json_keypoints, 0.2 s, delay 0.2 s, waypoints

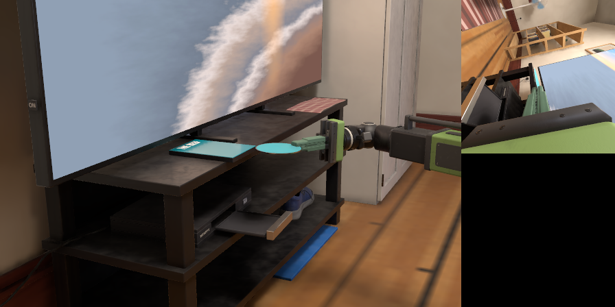R 66 690 537, -87 49 3, 2 -1 100, 1. Camera -1323 147 911, 85 45 -25, 47 -88 -2
{"arm": {"points": [170.1, 631.5, 534.2, 65.3, 690.5, 526.7, 65.8, 690.3, 548.0]}}

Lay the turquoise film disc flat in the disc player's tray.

{"arm": {"points": [169.5, 631.2, 532.4, 64.9, 690.4, 525.5, 65.4, 690.2, 545.5]}}
